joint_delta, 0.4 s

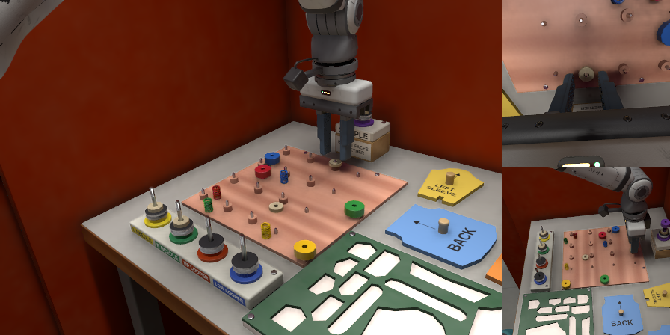R joints 16 60 67 0 53 15, 715 -192 38, 0 0 -100, 53 85 0, 31. Torso joints 526. Base. Camera 7 -243 368, 86 25 -45, 23 -97 -9

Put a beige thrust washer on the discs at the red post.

R500515496506491501500 B500500500
